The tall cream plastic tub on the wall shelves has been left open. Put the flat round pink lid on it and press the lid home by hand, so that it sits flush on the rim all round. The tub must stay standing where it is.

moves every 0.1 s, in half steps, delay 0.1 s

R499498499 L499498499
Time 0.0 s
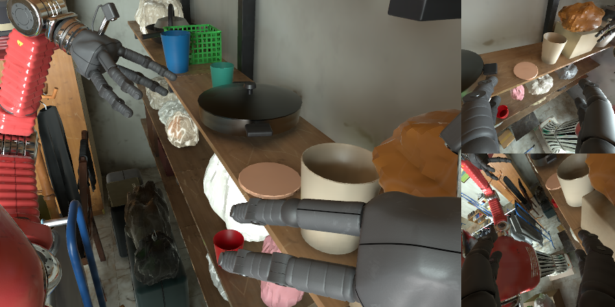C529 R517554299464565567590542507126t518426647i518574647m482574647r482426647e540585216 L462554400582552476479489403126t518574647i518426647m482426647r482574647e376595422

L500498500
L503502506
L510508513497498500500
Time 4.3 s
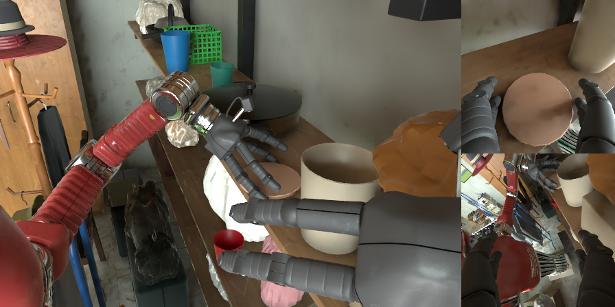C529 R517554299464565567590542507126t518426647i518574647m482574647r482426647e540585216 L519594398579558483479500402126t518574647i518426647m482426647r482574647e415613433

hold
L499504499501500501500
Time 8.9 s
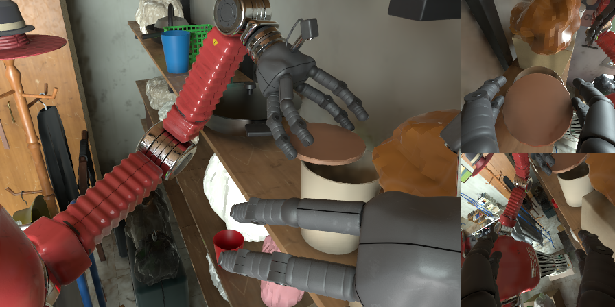C529 R517554299464565567590542507126t518426647i518574647m482574647r482426647e540585216 L534557366552559439424500435110t518565648i518439649m482433647r482568647e464593415

L519504474
L510500485
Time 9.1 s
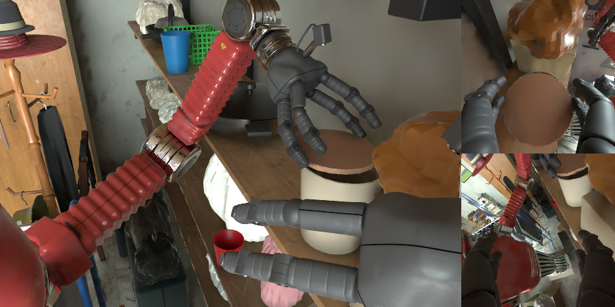C529 R517554299464565567590542507126t518426647i518574647m482574647r482426647e540585216 L538559362552559439424500435110t518565648i518439649m482433647r482568647e466593414

L506500492
L502502496
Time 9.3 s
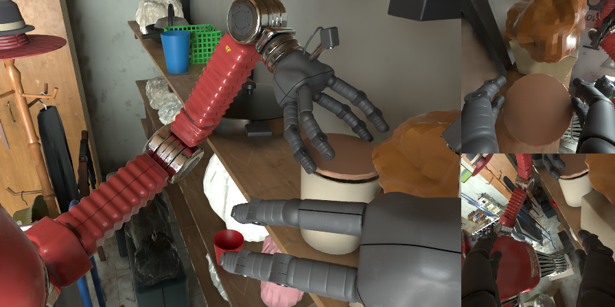C529 R517554299464565567590542507126t518426647i518574647m482574647r482426647e540585216 L540559360552559439424500435110t518565648i518439649m482433647r482568647e468593413

hold
L496502498e488502508
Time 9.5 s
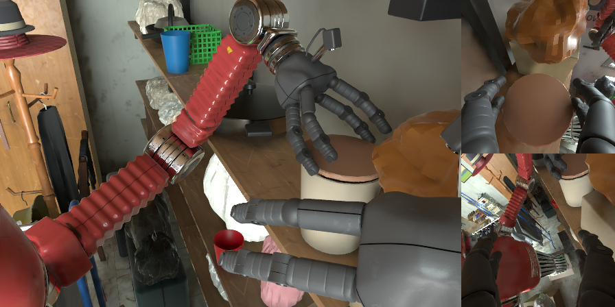C529 R517554299464565567590542507126t518426647i518574647m482574647r482426647e540585216 L540559360552559439424500435110t518565648i518439649m482433647r482568647e468593413

L496504498e493504507
Lt500502500i500497499m500503501r500497501e496504504
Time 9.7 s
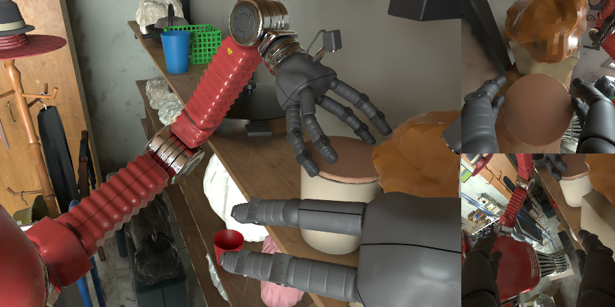C529 R517554299464565567590542507126t518426647i518574647m482574647r482426647e540585216 L540560360552559439424500435110t518565648i518439649m482433647r482568647e467593413

Lt500506500i500491499m500497501r500502501
Lt500508499i500488498m500494500r500506500
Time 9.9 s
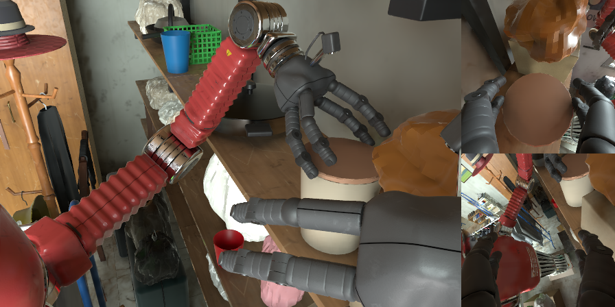C529 R517554299464565567590542507126t518426647i518574647m482574647r482426647e540585216 L540560360553559439424500435112t518566648i518438648m482432647r482568647e467593414

Li500490498m500494499
Lt500504499i500495499
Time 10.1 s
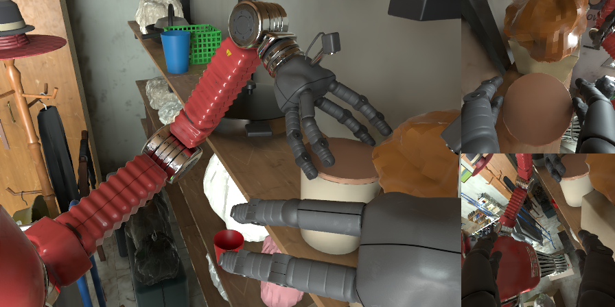C529 R517554299464565567590542507126t518426647i518574647m482574647r482426647e540585216 L540561360552559439424500435126t518572647i518429647m482428647r482572647e467593414

L497496500
L497484500t500501500
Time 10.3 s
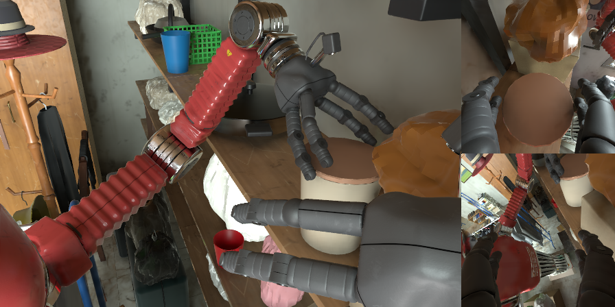C529 R517554299464565567590542507126t518426647i518574647m482574647r482426647e540585216 L540561360552559439424500435126t518573647i518427647m482427647r482574647e467593414

L496472498
L497474497
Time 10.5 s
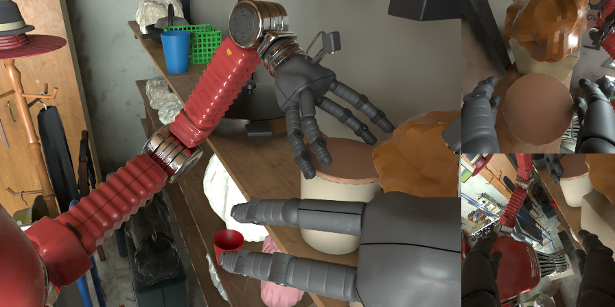C529 R517554299464565567590542507126t518426647i518574647m482574647r482426647e540585216 L540559360552559439424500435126t518574647i518426647m482426646r482574647e467591413

L497482497
L499490499
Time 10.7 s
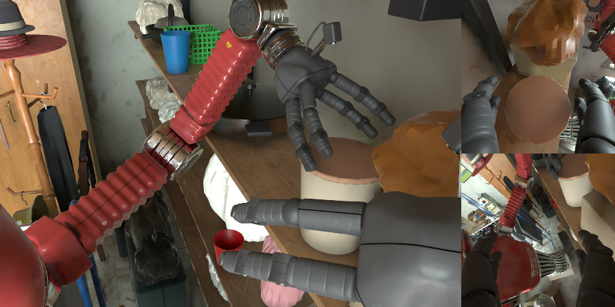C529 R517554299464565567590542507126t518426647i518574647m482574647r482426647e540585216 L540556360552559439424500435126t518574647i518426647m482426646r482574647e467590412

hold
L497496500
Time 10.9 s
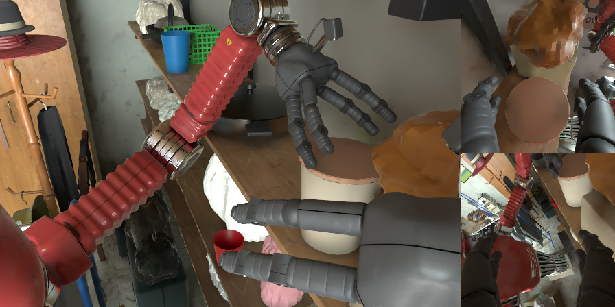C529 R517554299464565567590542507126t518426647i518574647m482574647r482426647e540585216 L540556360552559439424500435126t518574647i518426647m482426646r482574647e467590412

Lt500498500i500502500m500502500r500498500
Lt500494500i500505500m500506500r500495500
Lt500491500i500508500m500509500r500492500
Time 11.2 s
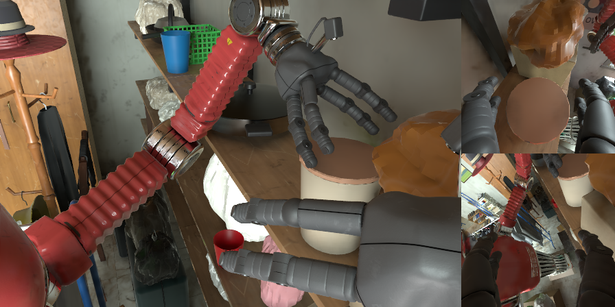C529 R517554299464565567590542507126t518426647i518574647m482574647r482426647e540585216 L540556360552559439424500435126t518574647i518427647m482426646r482574647e467589412

Lt500490499i500510499m500511500r500490499
Lt500490500i500511500m500511500r500490500
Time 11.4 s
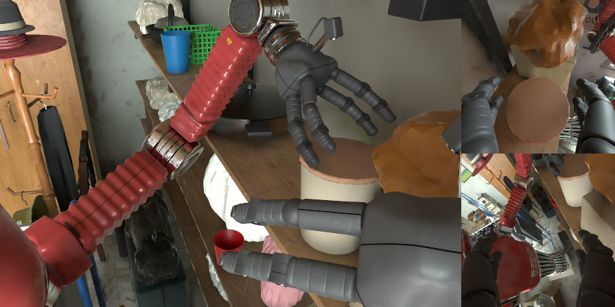C529 R517554299464565567590542507126t518426647i518574647m482574647r482426647e540585216 L540556360552559439424500435118t518567647i518433647m482433647r482567647e467589412

Lt500492500i500511500m500511500r500490500
Lt500494500i500511500m500511500r500490500
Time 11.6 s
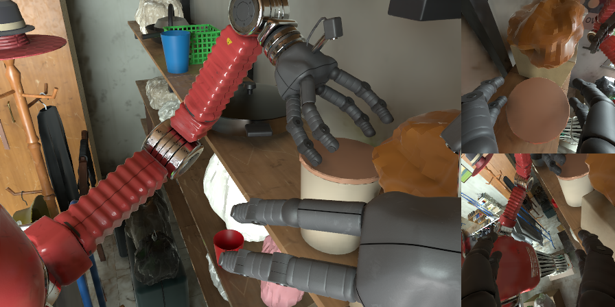C529 R517554299464565567590542507126t518426647i518574647m482574647r482426647e540585216 L540556360552559439424500435108t518562647i518438647m482438647r482562647e467589412

Lt500495500i500511500m500511500r500489500
Lt500494500i500511500m500511500r500489500
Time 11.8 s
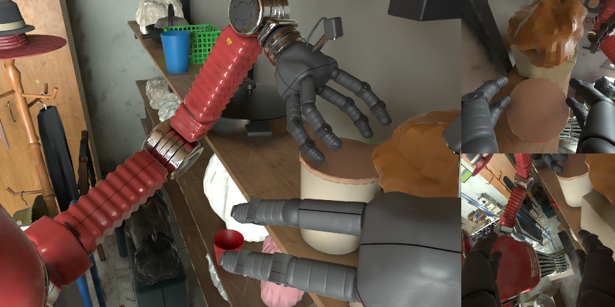C529 R517554299464565567590542507126t518426647i518574647m482574647r482426647e540585216 L540556360552559439424500435095t518557647i518446647m482446647r482555647e467589412

Lt500493500i500511500m500511500r500489500
Lt500492500i500505500m500505500r500496500
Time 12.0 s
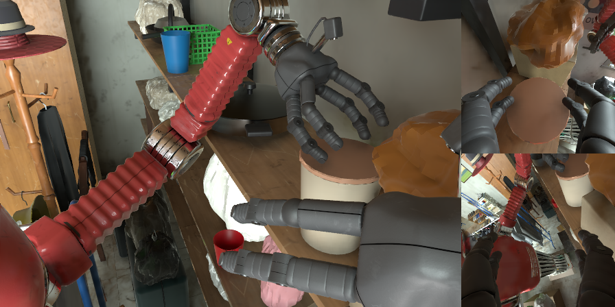C529 R517554299464565567590542507126t518426647i518574647m482574647r482426647e540585216 L540556360552559439424500435088t518555647i518451647m482451647r482550647e467589412

Lt500492500i500505500m500505500r500496500
Lt500492500r500496500
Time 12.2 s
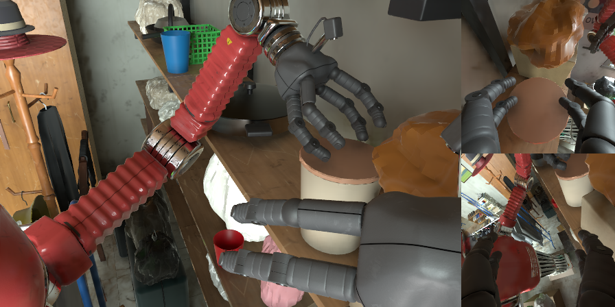C529 R517554299464565567590542507126t518426647i518574647m482574647r482426647e540585216 L540556360552559439424500435077t518550647i518456647m482457647r482545647e467589412

Lt500501500i500505500m500506500r500495500
Lt500500499i500508499m500508499r500492499
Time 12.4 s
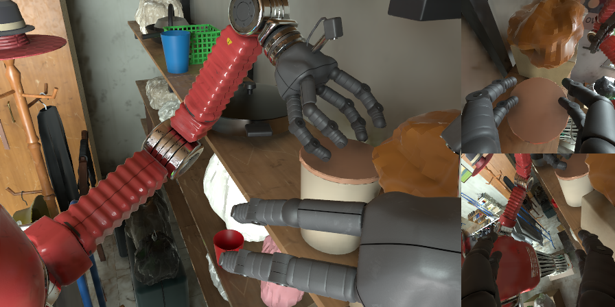C529 R517554299464565567590542507126t518426647i518574647m482574647r482426647e540585216 L540556360552559439424500435070t518544647i518458647m482459647r482543647e467589412

Lt500500499i500501500m500499500r500499500
Lt500495500i500498500m500497500
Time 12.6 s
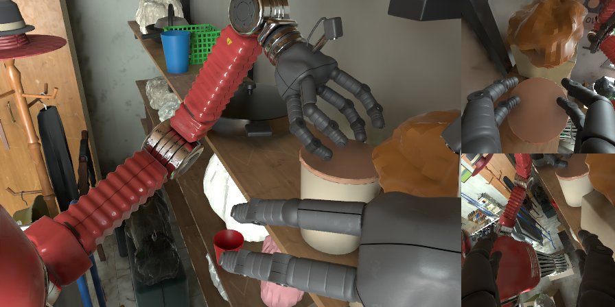C529 R517554299464565567590542507126t518426647i518574647m482574647r482426647e540585216 L540556360552559439424500435069t518546647i518461647m482462646r482540647e467589412

hold
hold
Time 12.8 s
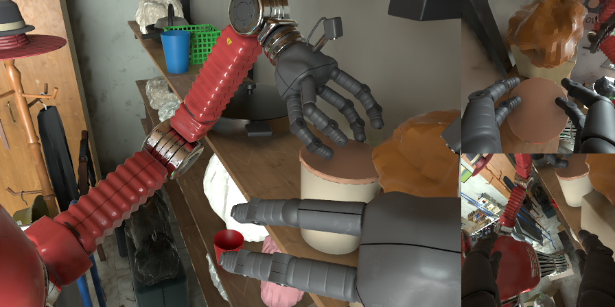C529 R517554299464565567590542507126t518426647i518574647m482574647r482426647e540585216 L540556360552559439424500435067t518544646i518461647m482461646r482540647e467589412

hold
L499506499
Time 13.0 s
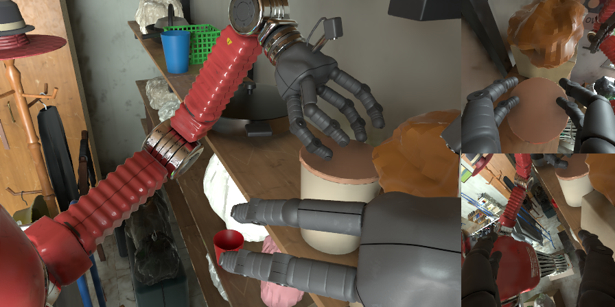C529 R517554299464565567590542507126t518426647i518574647m482574647r482426647e540585216 L540556360552559439424500435066t518541647i518459647m482459646r482541647e467589412

L500512497
L500512497
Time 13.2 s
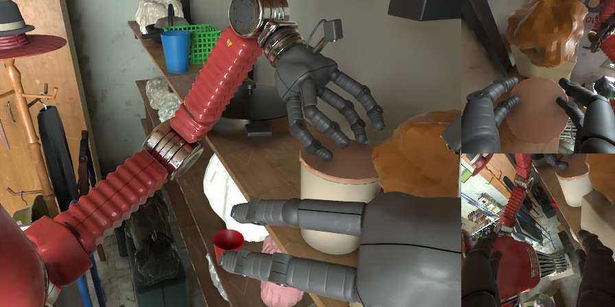C529 R517554299464565567590542507126t518426647i518574647m482574647r482426647e540585216 L540557360552559439424500435066t518541647i518459647m482459646r482541647e467590412

L499508499
L500510500
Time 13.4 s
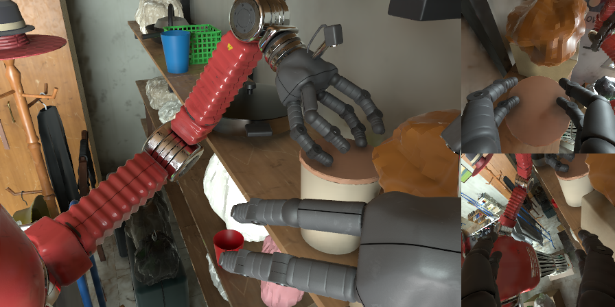C529 R517554299464565567590542507126t518426647i518574647m482574647r482426647e540585216 L540558360553559439424500435066t518541647i518459647m482459646r482541647e467591413

L503516500500500500500
L506520500
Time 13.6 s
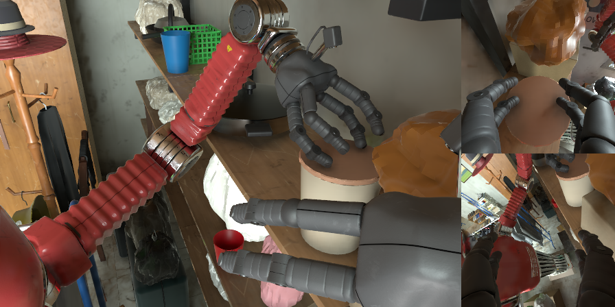C529 R517554299464565567590542507126t518426647i518574647m482574647r482426647e540585216 L540559360553559438424500435066t518541647i518459647m482459646r482541647e467592413

L507526502
L508530503
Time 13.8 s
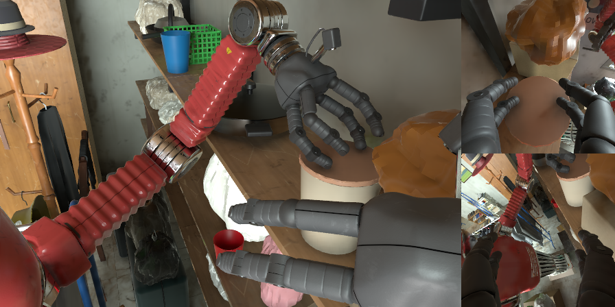C529 R517554299464565567590542507126t518426647i518574647m482574647r482426647e540585216 L540559360553558438424500435066t518541647i518459647m482459646r482541646e467593413

L510532502m500500501
L511534503
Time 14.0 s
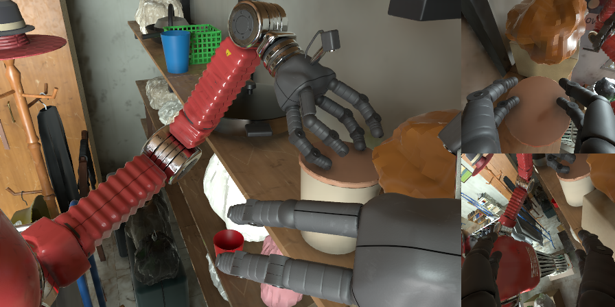C529 R517554299464565567590542507126t518426647i518574647m482574647r482426647e540585216 L540560360553557438424500435066t518541647i518459647m482459646r482541646e467594414

L513536502r500501501
L513536502
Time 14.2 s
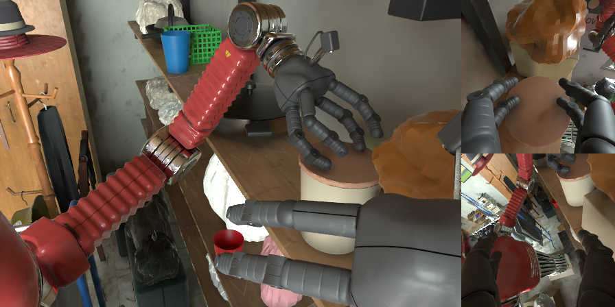C529 R516554299464565567590542507126t518426647i518574647m482574647r482426647e540585216 L540560360554557438424500435066t518541647i518459647m482459646r482541646e467594414

L514536503
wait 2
L510528502
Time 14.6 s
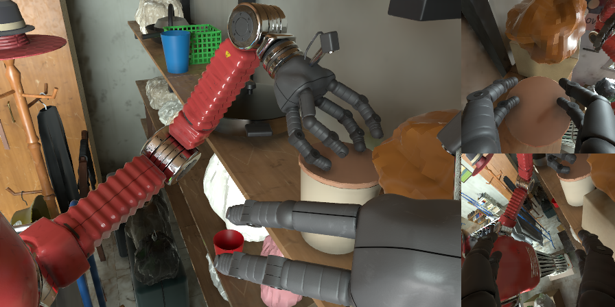C529 R516554299464565567590542507126t518426647i518574647m482574647r482426647e540585216 L540560360554557438424500435066t518541647i518459647m482459646r482541646e467594414

L508520500r500500502
L507516499
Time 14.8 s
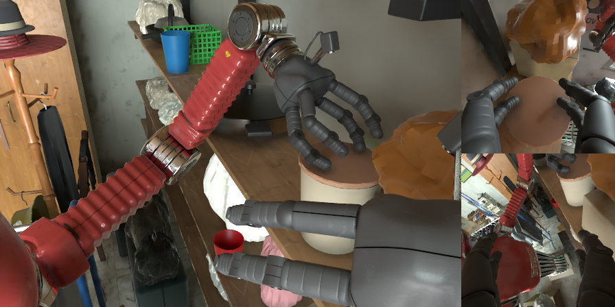C529 R516554299464565567590542507126t518426647i518574647m482574647r482426647e540585216 L540560360554557438424500435066t518541647i518459647m482459646r482541646e467594414

L506512500m500499502
L504508499
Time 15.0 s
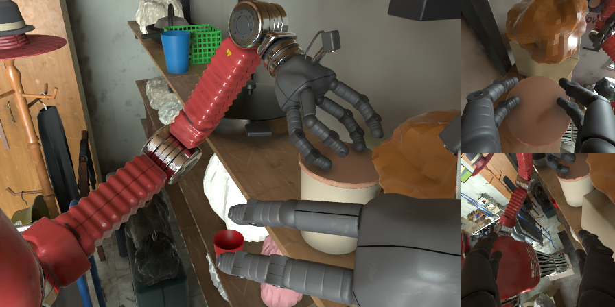C529 R517554299464565567590542507126t518426647i518574647m482574647r482426647e540585216 L540560360553558438424500435066t518541647i518459647m482460646r482541646e467593414

L503506497
L503504497
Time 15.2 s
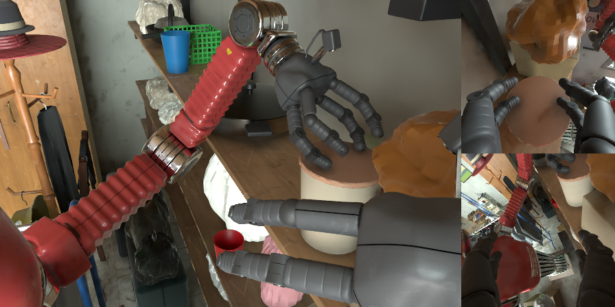C529 R517554299464565567590542507126t518426647i518574647m482574647r482426647e540585216 L540559360553558438424500435066t518541647i518459647m482460647r482541647e467593413

L503502497m500498500
L500500497
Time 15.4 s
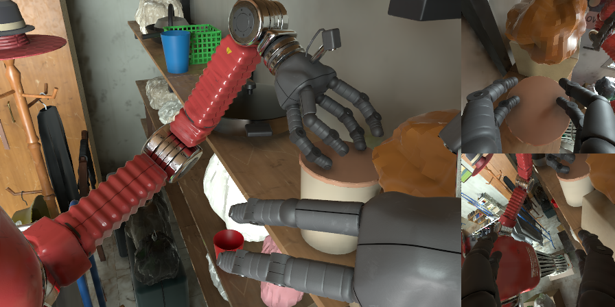C529 R517554299464565567590542507126t518426647i518574647m482574647r482426647e540585216 L540559360553559439424500435066t518541647i518459647m482460648r482541647e467592413

L500498497
L499498499
